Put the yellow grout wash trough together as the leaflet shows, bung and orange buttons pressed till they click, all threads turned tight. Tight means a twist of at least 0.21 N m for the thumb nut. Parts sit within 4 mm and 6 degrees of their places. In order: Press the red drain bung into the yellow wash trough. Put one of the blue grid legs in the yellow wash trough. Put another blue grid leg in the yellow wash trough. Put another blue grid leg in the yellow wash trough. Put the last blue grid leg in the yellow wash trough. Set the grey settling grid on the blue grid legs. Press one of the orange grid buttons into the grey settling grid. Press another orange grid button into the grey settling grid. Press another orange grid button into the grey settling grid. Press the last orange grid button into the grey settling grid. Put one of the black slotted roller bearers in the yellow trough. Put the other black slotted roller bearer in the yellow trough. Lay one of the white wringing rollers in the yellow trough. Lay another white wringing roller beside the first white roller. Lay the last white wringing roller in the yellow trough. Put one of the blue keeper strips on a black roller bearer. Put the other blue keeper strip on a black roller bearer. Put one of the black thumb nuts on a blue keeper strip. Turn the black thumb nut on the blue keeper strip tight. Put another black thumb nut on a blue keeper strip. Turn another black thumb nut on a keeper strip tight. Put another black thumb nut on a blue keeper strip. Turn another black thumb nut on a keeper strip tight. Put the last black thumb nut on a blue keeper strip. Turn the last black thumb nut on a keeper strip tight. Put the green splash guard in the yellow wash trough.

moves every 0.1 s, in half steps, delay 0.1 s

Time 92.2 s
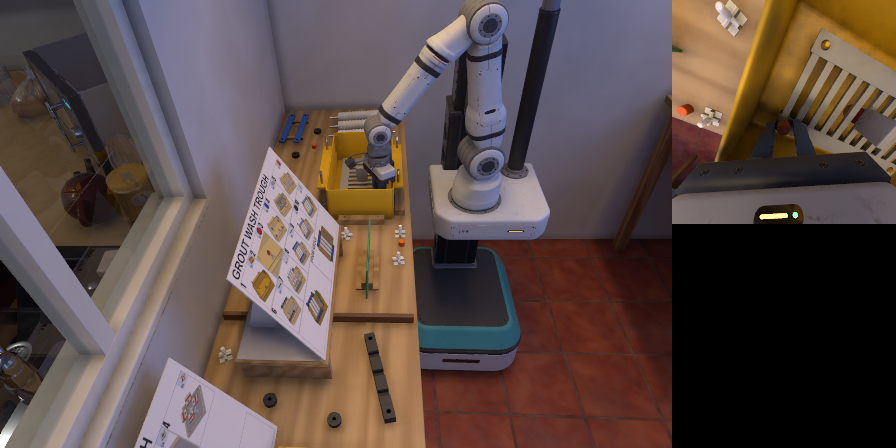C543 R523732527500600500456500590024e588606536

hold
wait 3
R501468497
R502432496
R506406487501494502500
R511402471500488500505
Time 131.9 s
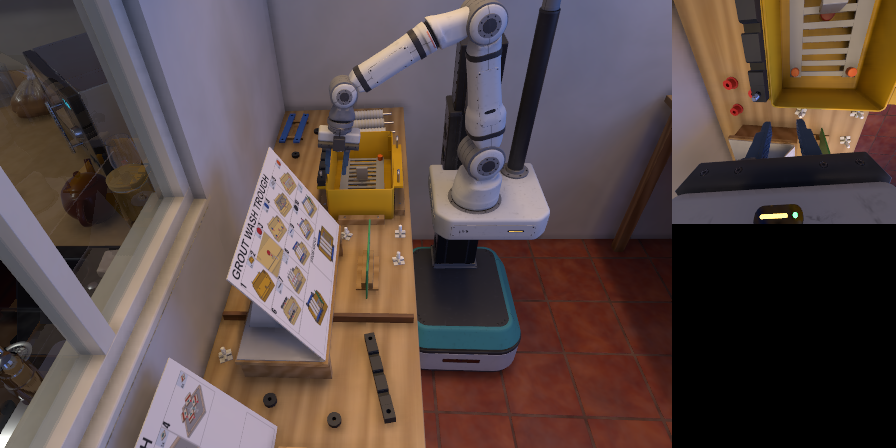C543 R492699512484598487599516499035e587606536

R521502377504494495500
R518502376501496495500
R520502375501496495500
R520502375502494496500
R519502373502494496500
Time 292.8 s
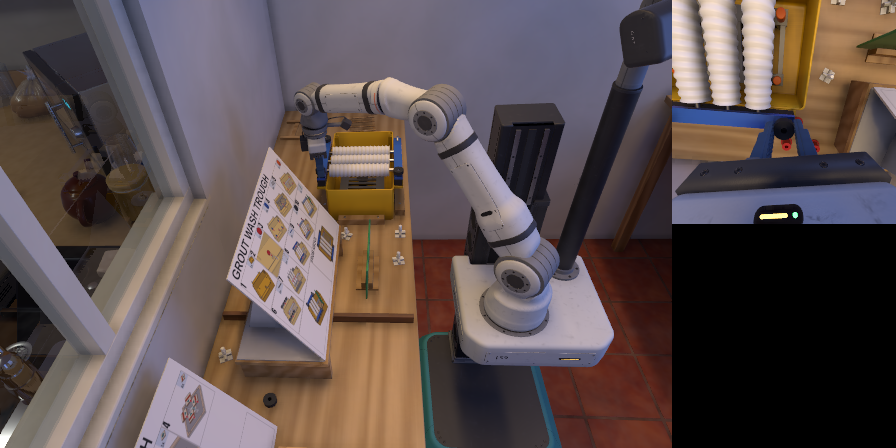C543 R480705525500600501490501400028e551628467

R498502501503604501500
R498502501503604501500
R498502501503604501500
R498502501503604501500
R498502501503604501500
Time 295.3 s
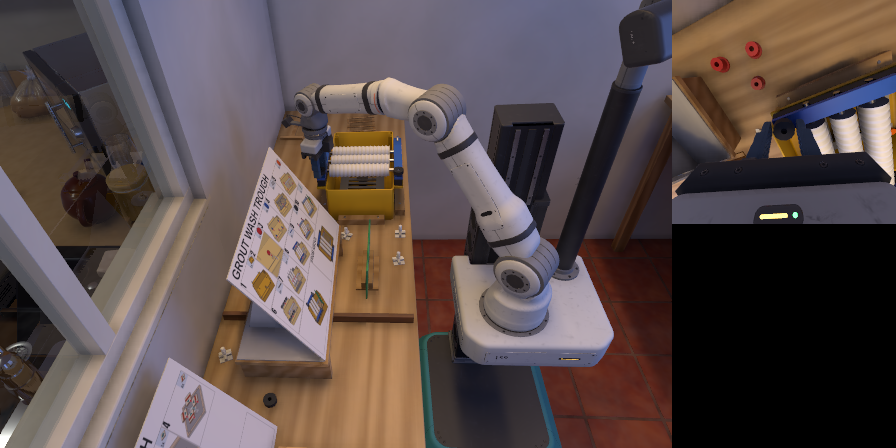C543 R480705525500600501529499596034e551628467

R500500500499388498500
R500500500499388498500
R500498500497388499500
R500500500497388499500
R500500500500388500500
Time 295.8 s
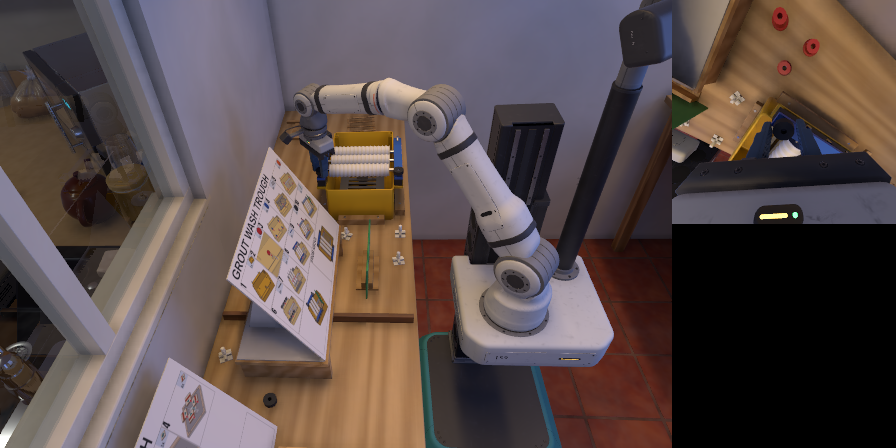C543 R480705525500600501426500567034e551628467

R500500500500388500500
R502500499499388498500
R500500500499388498500
R500500500499388498500
R499498498499388498500
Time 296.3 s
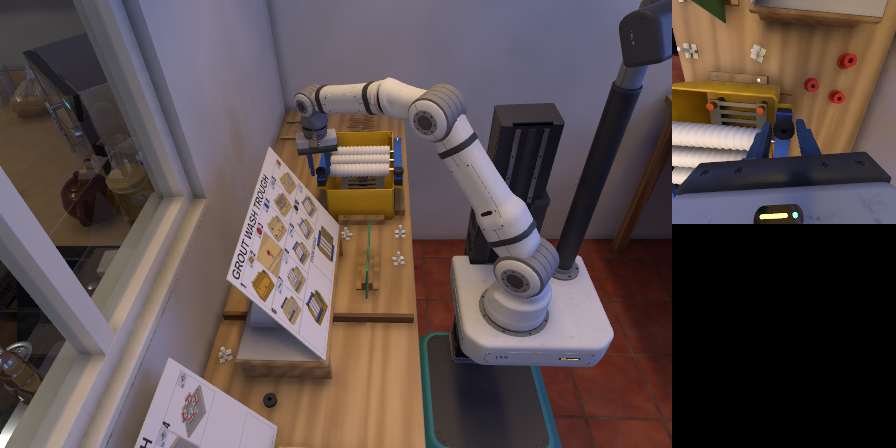C543 R480705525500600501402500480034e551628467

R500500500499388498500
R500500500497388499500
R500500500497390499500
R500500500499390498500
R502500499499388498500
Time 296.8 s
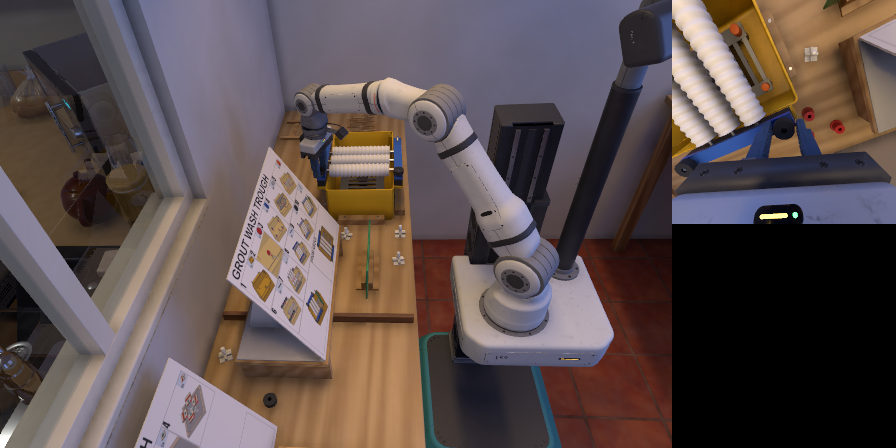C543 R480705525500600501477501403034e551628467

R500500500499388498500
R500498500500388500500
R499498498500388500500
R502498499499388498500
R500500500499388498500
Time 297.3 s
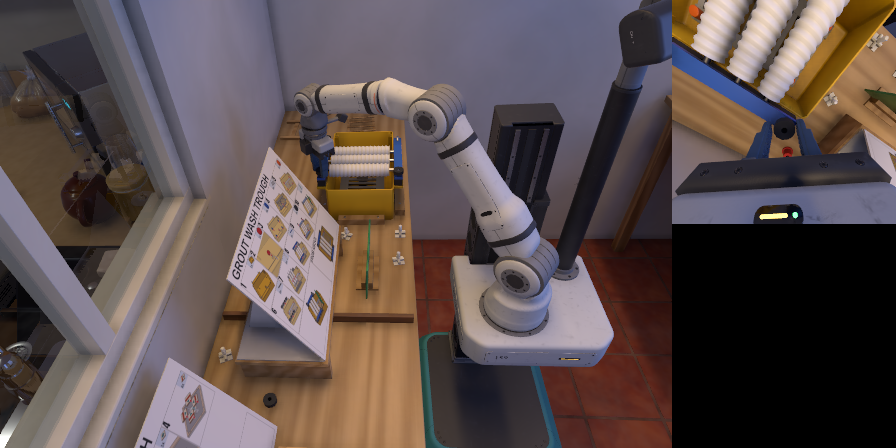C543 R480705525500600501565501424034e551628467

R500500500499388498500
R500500500498388501500
R500500500498396501500
R500500500500434500500
hold
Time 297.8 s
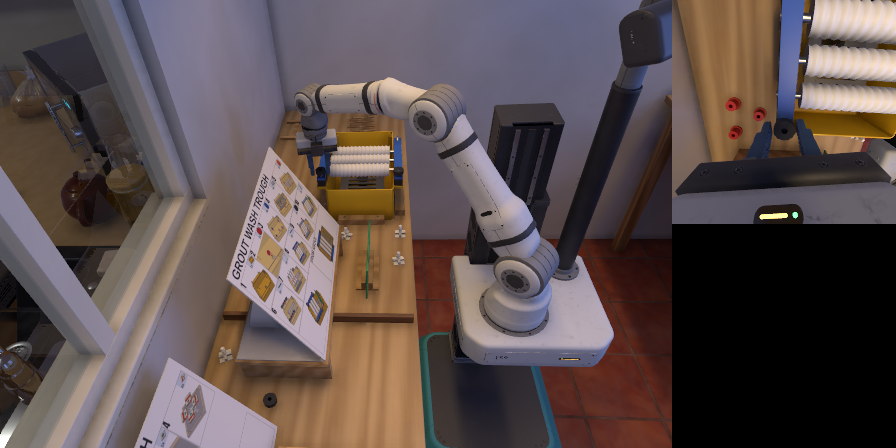C543 R480705525500600501599500516034e551628467

hold
hold
R500500500500500500466
hold
hold
hold
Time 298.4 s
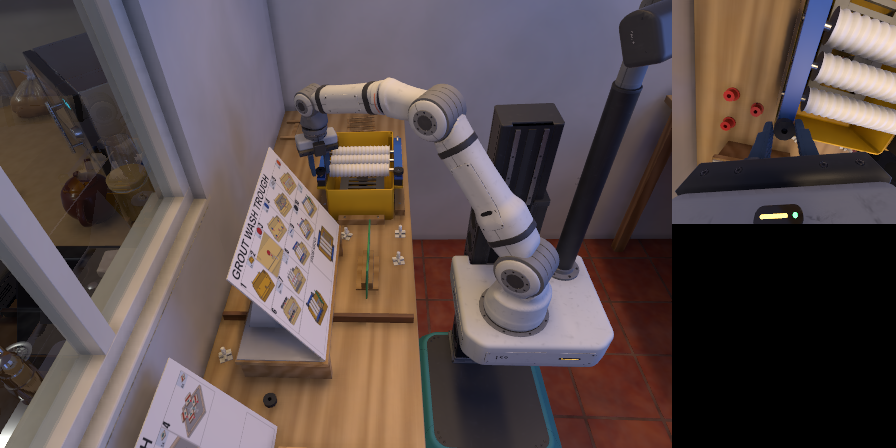C543 R480705525500600501596500527029e551628467

hold
hold
R499500498500546500500
R499500498500592500500
R499500498501610502500
R499500498501612502500
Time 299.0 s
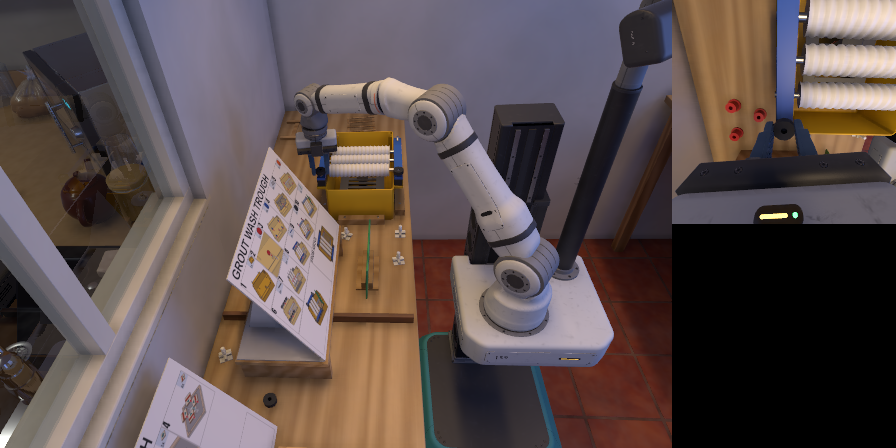C543 R480705525500600501600500494028e551628467

R499500498501614502500
R499498498503614501500
R499498498503612501500
R497498499503612501500
R498498501504612502500
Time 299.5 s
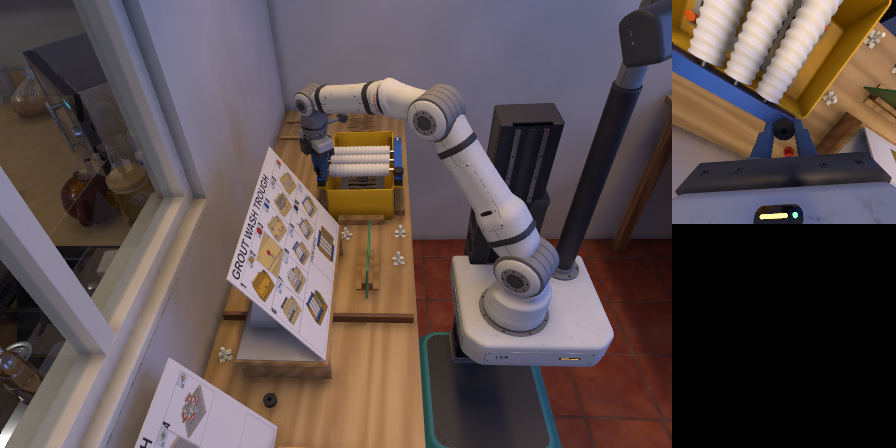C543 R480705525501600500545500411028e551628467

R498498501504612502500
R498498501503612501500
R498498501503612501500
R498498501503612501500
R498498501503612501500
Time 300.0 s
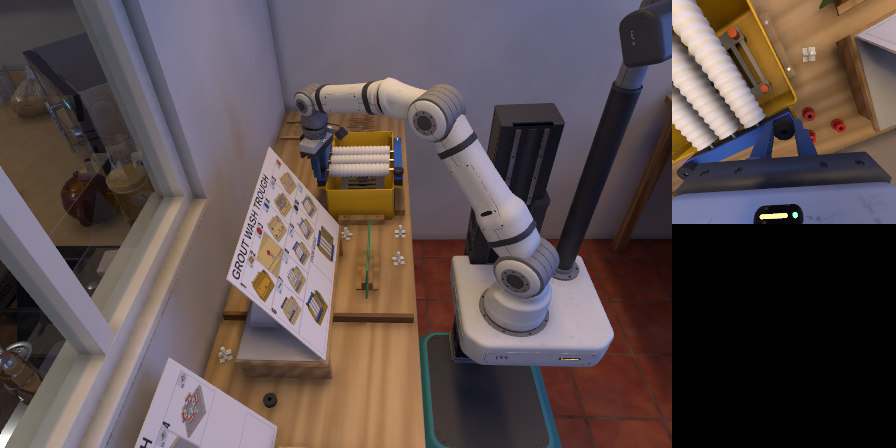C543 R480705525500600500446500416028e551628467

R498498501503612501500
R498498501504612500500
R498498501503614501500
R498498501503612501500
R500498500503612501500
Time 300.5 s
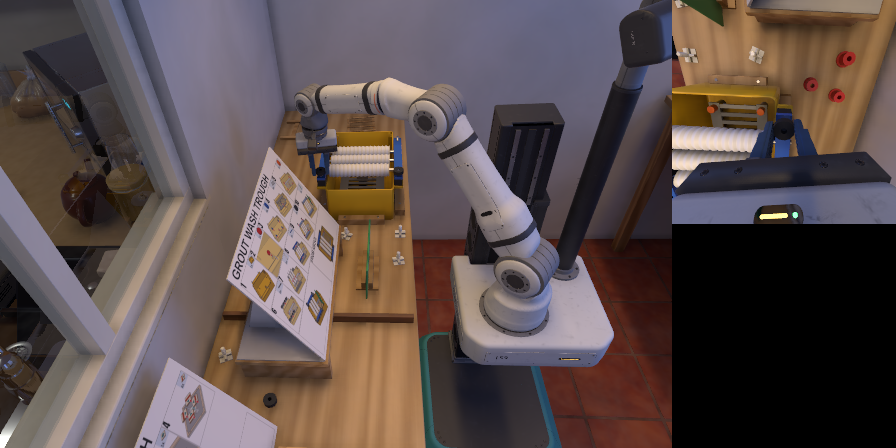C543 R480705525500600501400500504028e551628467

R500498500503612501500
R500498500501612502500
R500498500501612502500
R500498500503612501500
R500498500504612502500
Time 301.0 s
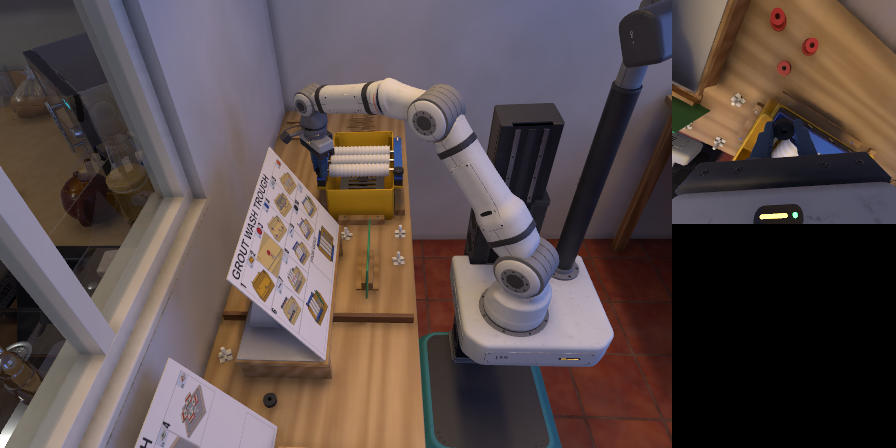C543 R480705525501600500453500588028e551628467

R500498500504612502500
R500498500503604501500
R500498500502566499500
R500498500502524499510
R500498500502504499507
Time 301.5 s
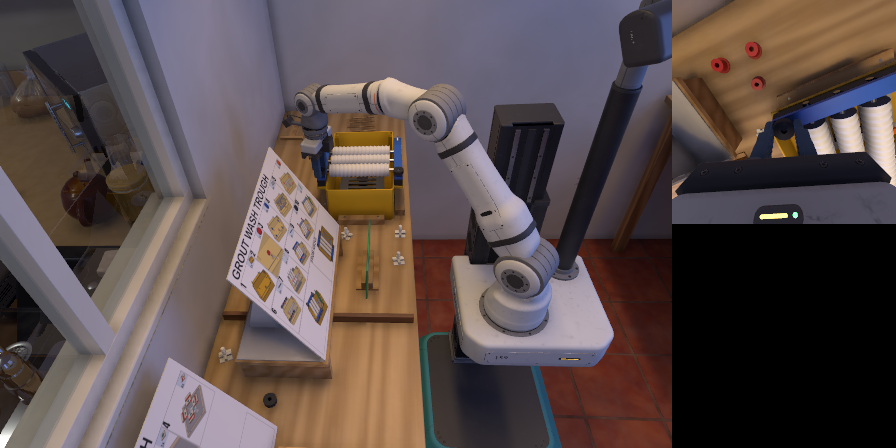C543 R480705525500600500540500591028e551628467

hold
hold
R500500500502492499500
R500500500500454500500
R500500500499412498500
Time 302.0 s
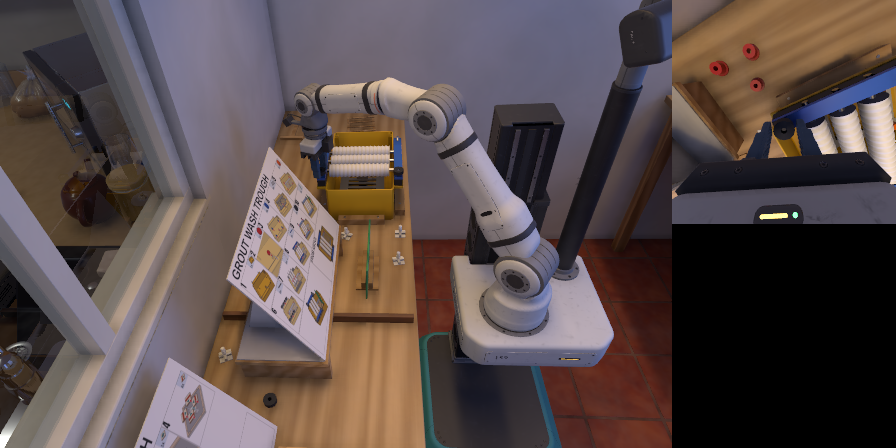C543 R480705525500600501540499592035e551628467

R500500500499392498500
R499500498499388498500
R502498499499388498500
R500498500499388498500
R500500500497388499500
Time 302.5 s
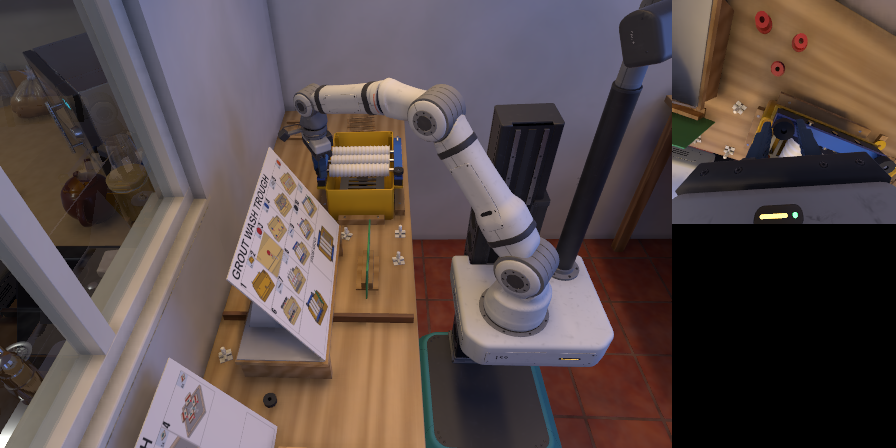C543 R480705525501600501441499581035e551628467

R500500500497388499500
R500500500500388500500
R500500500500388500500
R502500499499388498500
R500500500499388498500
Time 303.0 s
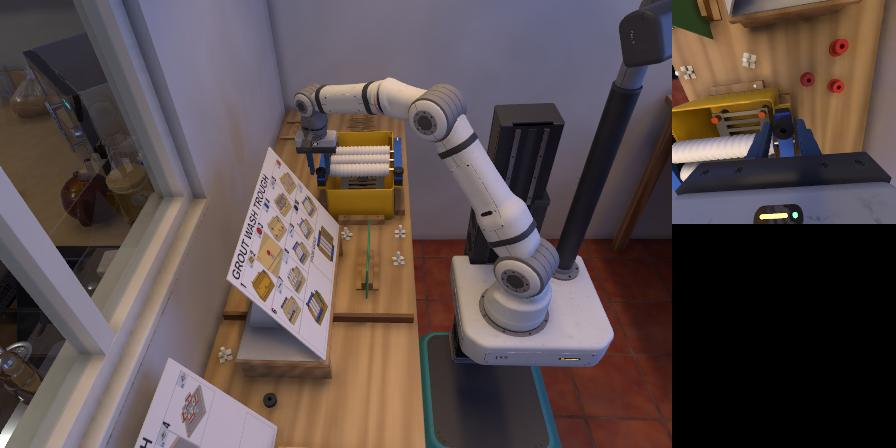C543 R480705525500600501400500500035e551628467

R500500500499388498500
R500498500499388498500
R500500500499388498500
R500500500499388498500
R500500500499388498500
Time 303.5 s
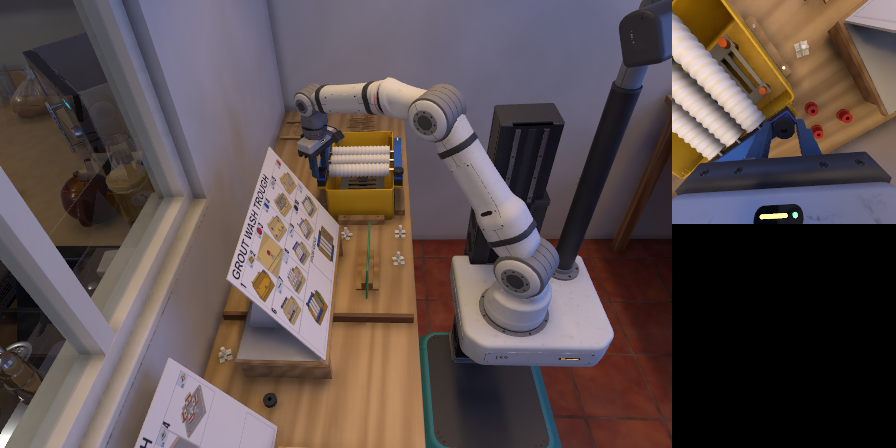C543 R480705525500600501459501409035e551628467

R500498500499388498500
R500500500499388498500
R499500498499388498500
R499500498497388499500
R502498499497388499500
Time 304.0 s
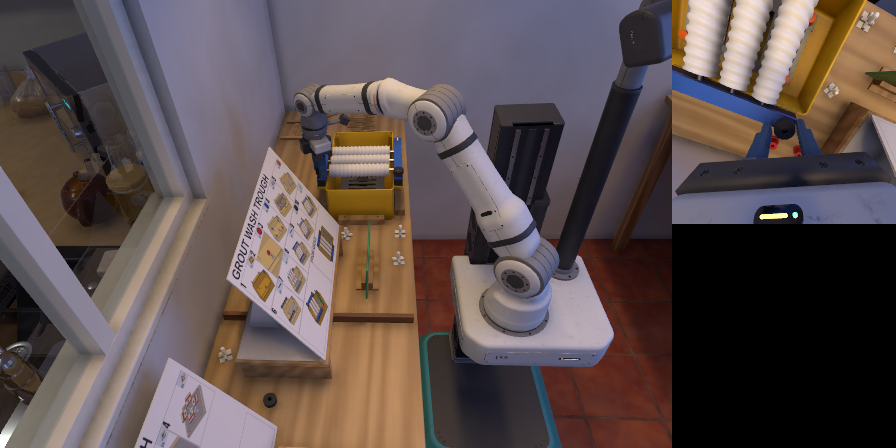C543 R480705525500600501549501413035e551628467

R503500501500388500500
R500500500500388500500
R499500498499388498500
R500500500499396498500
R500500500500434500500
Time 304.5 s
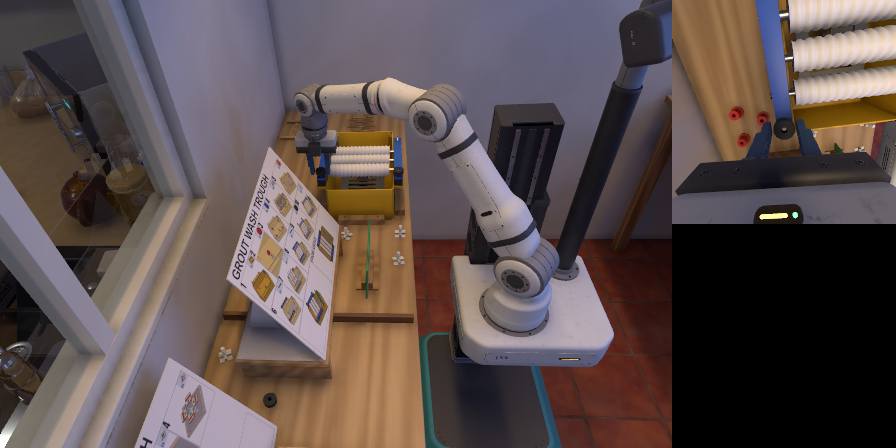C543 R480705525500600501600500499035e551628467

hold
hold
hold
R500500500500500500465
hold
hold
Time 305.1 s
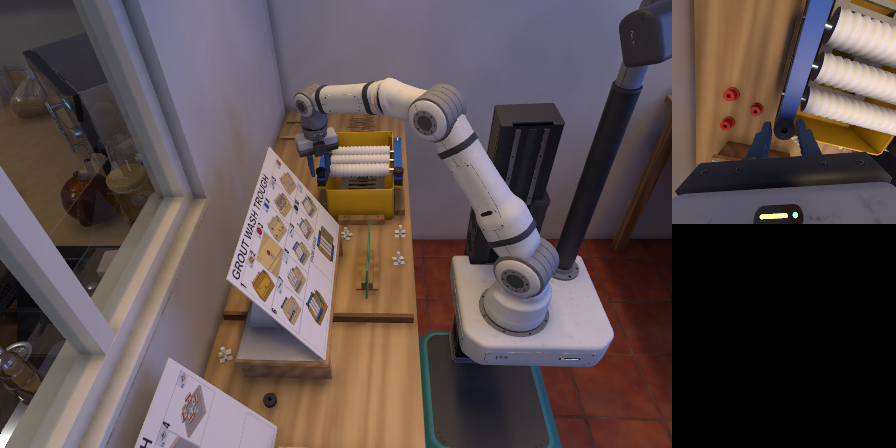C543 R480705525500600501596500527035e551628467

hold
hold
hold
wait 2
R499500498500546500500
R499500498501594502500
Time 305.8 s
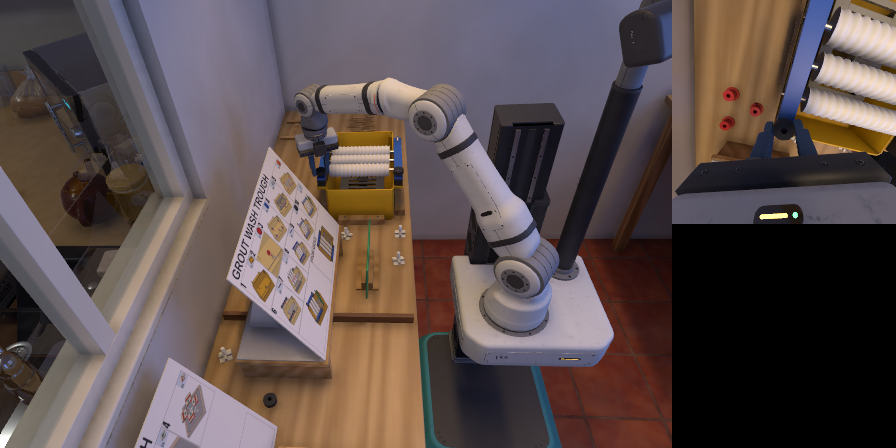C543 R480705525500600501597500524028e551628467

R499500498501610502500
R499500498501612502500
R499500498501612502500
R499500498503612501500
R497500499503612501500
